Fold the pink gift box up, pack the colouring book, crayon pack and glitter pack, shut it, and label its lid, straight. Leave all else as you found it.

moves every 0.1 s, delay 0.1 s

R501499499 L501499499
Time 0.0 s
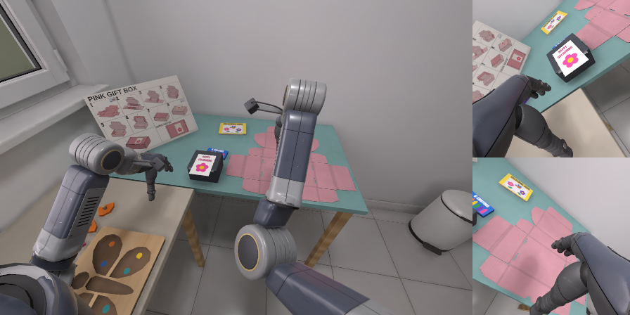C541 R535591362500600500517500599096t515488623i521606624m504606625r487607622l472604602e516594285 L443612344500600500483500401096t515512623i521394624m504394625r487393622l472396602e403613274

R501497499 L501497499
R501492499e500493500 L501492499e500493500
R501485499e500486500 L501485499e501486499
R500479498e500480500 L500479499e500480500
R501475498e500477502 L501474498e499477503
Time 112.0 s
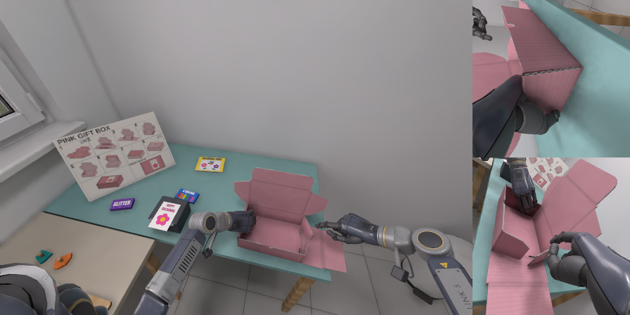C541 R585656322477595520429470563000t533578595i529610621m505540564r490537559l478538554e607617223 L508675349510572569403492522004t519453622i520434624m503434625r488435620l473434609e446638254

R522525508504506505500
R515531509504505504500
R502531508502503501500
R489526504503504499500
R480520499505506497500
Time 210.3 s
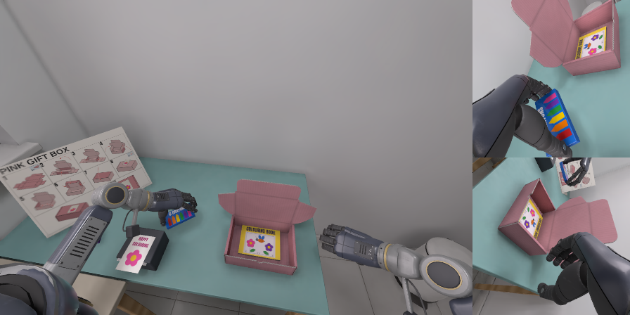C541 R575642308509587549406491532040t515520625i521574625m504574625r488575622l472577609e609609202 L454647335510599512413514452096t514511623i521399626m504401625r488400622l472403606e403620248

L532500487503474497500e502499475
L529501487503477497500e479483488
L527503486502478496500e481485497
L528503486502478495500t500485503r500503500e497497502
L529502486502478496500e511509505
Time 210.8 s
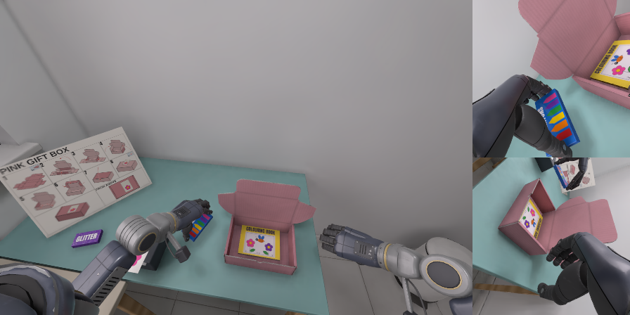C541 R575642308509587549406491532040t515520625i521574625m504574625r488575622l472577609e609609202 L471647328508597522446523419096t514511623i521399626m504401625r488400622l472403606e405621237

L534502487502478497500e523519512
L540502488501479497500i500506502r500504501e533524522
L546502491500484498500e544526528
L551503493498490499500e556526524
L554503494495496500500e566523511
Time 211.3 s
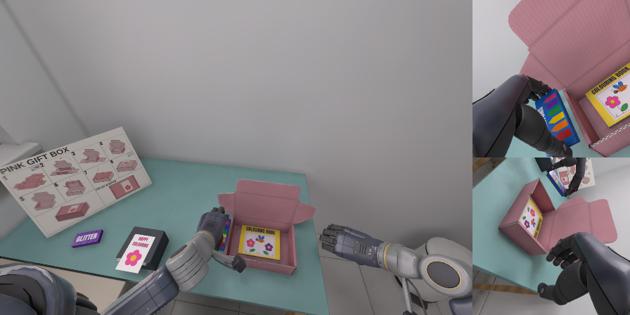C541 R575642308509587549406491532040t515520625i521574625m504574625r488575622l472577609e609609202 L492649322505596526480527406096t515511623i521399626m504401625r487401622l472403606e419631246

L554503494494499501500e575517491
L552505494494500501500e582508472
L551506494495500501500e581498466
L548506496493500501500e575489473
L542510502489500502500e569482486
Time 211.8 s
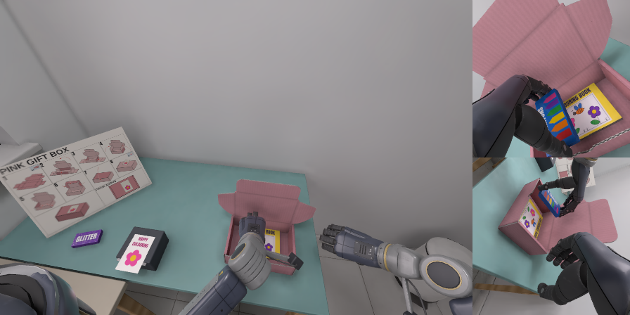C541 R575642308509587549406491532040t515520625i521574625m504574625r488575622l472577609e609609202 L521652319502599516484517403096t515511623i521399626m504401625r487401622l472403606e459638239

L531511505488501501500
L516506503493501500500
hold
hold
hold
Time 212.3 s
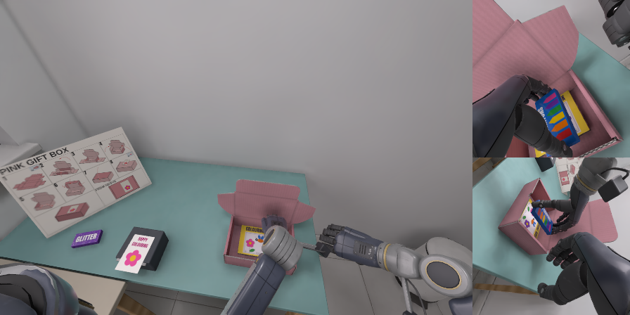C541 R575643308508587549406491532040t515520625i521574625m504574625r488575622l472577609e608609202 L534656319500600502483501401096t515511623i521399626m504401625r487401622l472403606e482631236

hold
L500506505e505498498
L500514508e507496497
L500522505
L499525501
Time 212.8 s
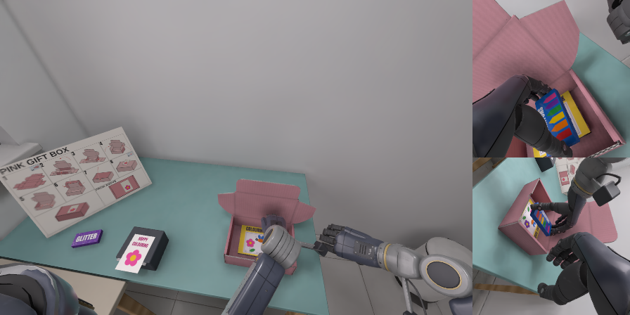C541 R575642308508587549406491532040t515520625i521574625m504574625r488575622l472577609e608609202 L535659321500600502483502401096t515511623i521399626m504401625r487401622l472403606e483631235

L498524499
L498521499
L499517499t500486504m500506501r501503500
L500513499
L499507499
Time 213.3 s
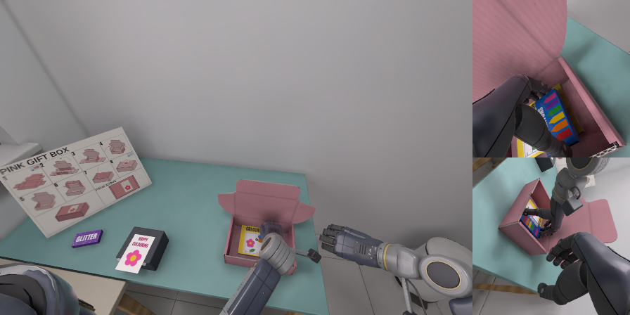C541 R575643308508587549406491532040t515520625i521574625m504574625r488575622l472577609e609609202 L535671322500600502483502401096t515512623i521399626m504401625r488401622l472403606e480632235

hold
L499500499500499500500
hold
hold
Lt499490502i500505501m500504500
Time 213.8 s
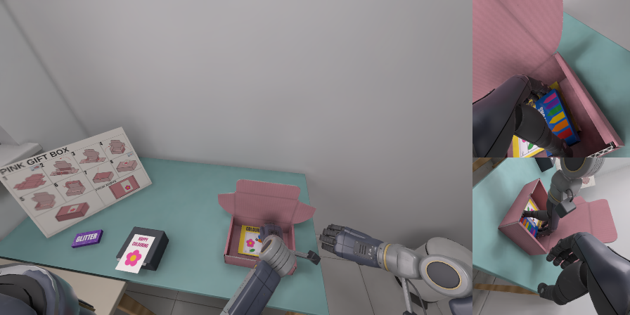C541 R575643308508587549406491532040t515520625i521574625m504574625r488575622l472577609e609609202 L535673321500600502484502401096t515512623i521399626m504401626r488401621l472403606e479632235

Lt500497501i500502500m500501500r500501500
Lt500501500i500499500m500499500r500499500l500499500
Lt500502499i500497499m500498500r500497500l500498499
Lt500502499i500497499m500497500r500497500l500497499
hold
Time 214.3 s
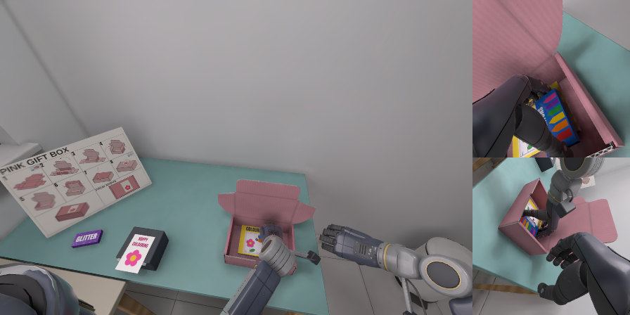C541 R575643308508587549406491532040t515520625i521574625m504574625r488575622l472577609e608609202 L535673321500600502484502401096t516514622i521397625m504399626r488399621l473402606e479632235

Lt500501500m500496500r500496500l500496498
Lt500498501i500498500m500496500r500495500l500494497
hold
Li500499500
L499498500m500499499
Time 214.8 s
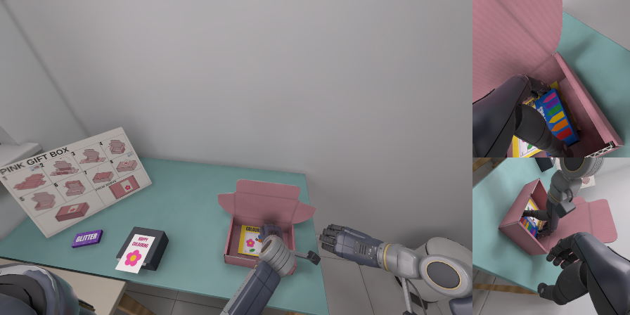C541 R575643308508587549406491532040t515520625i521574625m504574625r488575622l472577609e609609202 L535673321500600502484502401096t515514623i521395625m504394626r488393621l473396602e479632235

L499492500
L499485499
L498474498e504499500
L497465498502500500500
L493460496506500499500
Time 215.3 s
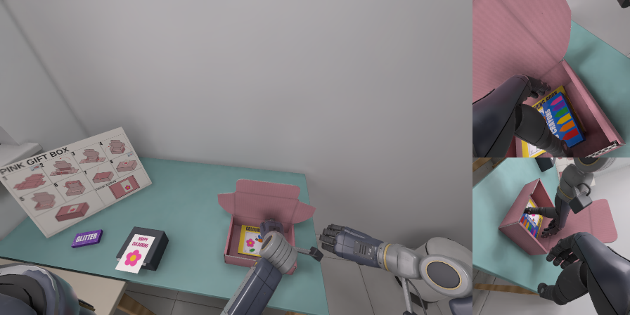C541 R575642308508587549406491532040t515520625i521574625m504574625r488575622l472577609e608609202 L534665321500600502484502401096t516513623i521394624m504393625r488393621l473396602e480632235

L489462493509500498500
L491477494507500499500i500499500
L496492498
hold
hold
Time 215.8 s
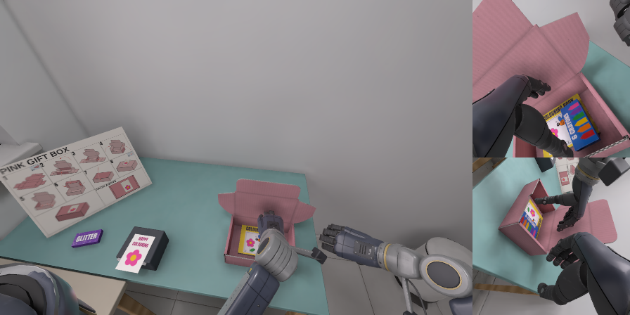C541 R575642308508587549406491532040t515520625i521574625m504574625r488575622l472577609e609609202 L532652320502599512484513402096t516513623i521395624m504393625r488393621l473396602e477633233

L499500499
hold
L486499499502500499500t499495502i500505501m500504501r500505500l499504502e482507504
L465499500506498498500i500505501e451515511
L451498501508497498500t500495501m500505500r500505500e428517521
